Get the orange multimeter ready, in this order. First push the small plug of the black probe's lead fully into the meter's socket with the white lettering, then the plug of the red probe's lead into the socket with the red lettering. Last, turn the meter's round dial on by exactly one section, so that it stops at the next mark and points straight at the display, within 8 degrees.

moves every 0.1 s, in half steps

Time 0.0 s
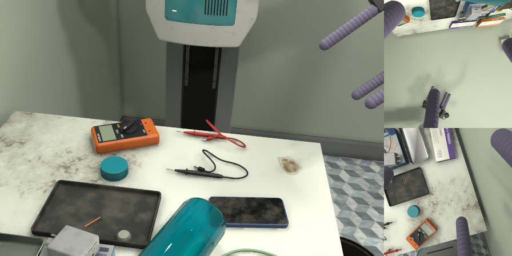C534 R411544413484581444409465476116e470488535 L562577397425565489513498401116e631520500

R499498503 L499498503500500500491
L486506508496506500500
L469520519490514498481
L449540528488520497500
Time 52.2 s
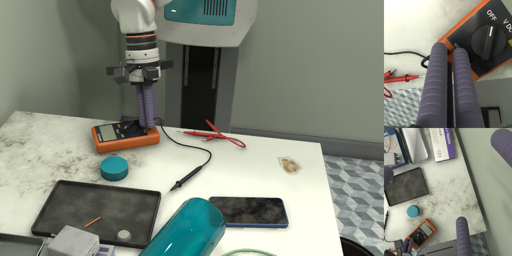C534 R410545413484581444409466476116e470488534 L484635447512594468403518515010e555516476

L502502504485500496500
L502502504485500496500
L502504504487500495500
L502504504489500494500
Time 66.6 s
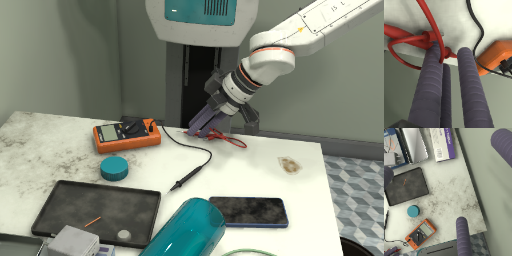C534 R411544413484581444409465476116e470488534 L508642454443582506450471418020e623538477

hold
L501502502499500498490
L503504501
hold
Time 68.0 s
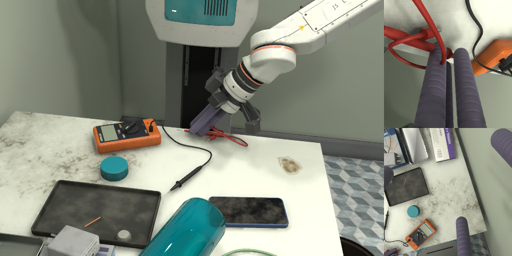C534 R411545413484581444409465476116e470488534 L508641454443582506450471418012e623538478

L498468501e510498508
L500464500e509494509
L502464499500504500500e509496509
L503468497500514500500e512514503
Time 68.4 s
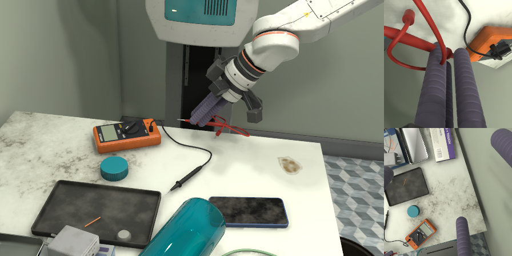C534 R411544413484581444409465476116e470488534 L508634453443582508448471420012e626536480

L506470493500524500500e513530494
L508472490500532500500e508534488
L512474488500538500500e499532483
L513480485500538500500e490528478
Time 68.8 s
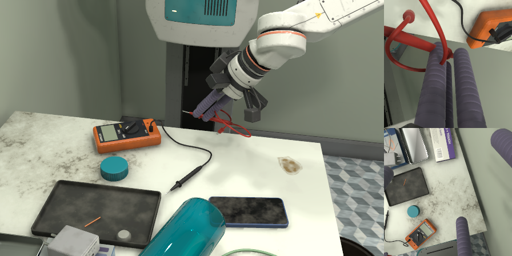C534 R411545413484581444409465476116e470488534 L511628450447582521429471435012e628543479

L513484481500538500500e482522475
L517492479502538499500e476522471
L519498478502538499500
L517504479499538498500
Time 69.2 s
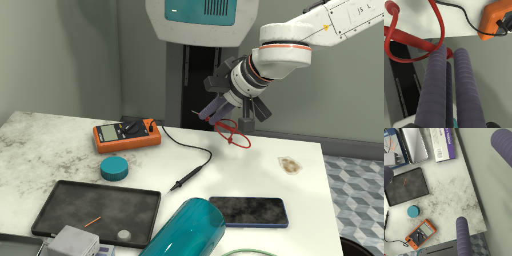C534 R411544413484581444409465476116e470488534 L515627445455582537414471458012e624547474

L515512480499538498500
L513516485500538500500
L511520491500534500500
L506518495499524498500e476520480
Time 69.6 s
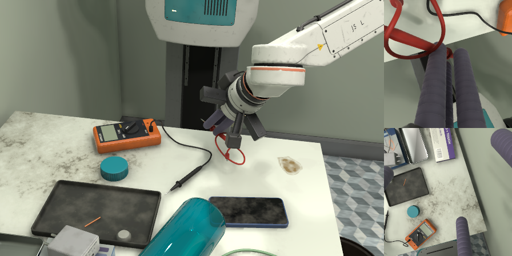C534 R411545413484581444409465476116e471488534 L517631442467582547406471483012e616550468

L504516500497512499500e488518488
L508516507
L514516511
L519516513500500500500
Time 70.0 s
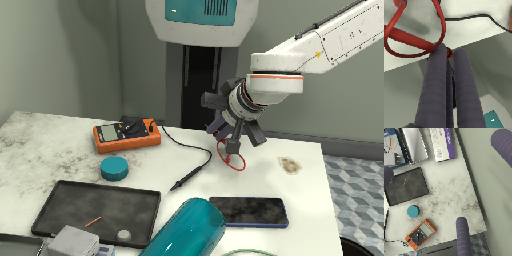C534 R411544413484581444409465476116e471488535 L520635443468582547405471486012e616553467

L522516514
L524518518
L524520518
L521520517
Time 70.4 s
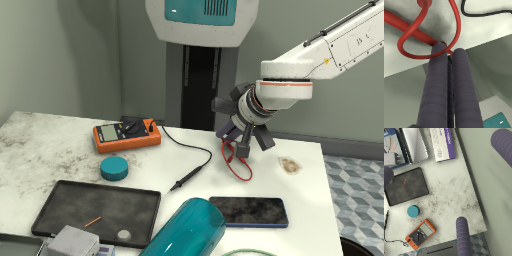C534 R411544413484581444409465476116e470488535 L525639446468582548405471486009e621554469

L518518516
L515514513
L514512511502502499510
L511514510501502497500
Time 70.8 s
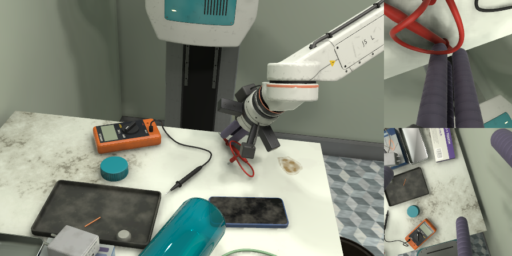C534 R411544413484581444409465476116e470488534 L527640448467582547406470486009e624555471

hold
hold
hold
hold
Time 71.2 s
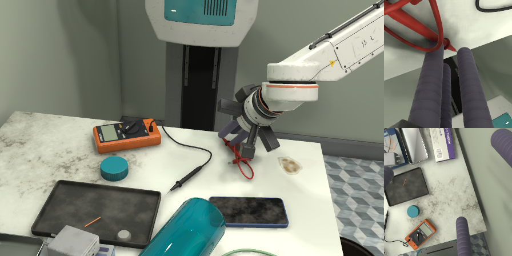C534 R411545413484581444409465476116e470488534 L527641448467582547406470486020e624555471

hold
hold
L504496505
L502476499500498500500e503498503
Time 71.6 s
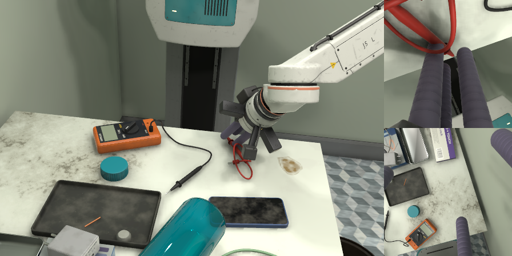C534 R411545413484581444409465476116e471488534 L528641448468582548405471486019e624555471

L502460495504486505500
L502452490509474509500
L507450481508468512500
L513456476508468514503
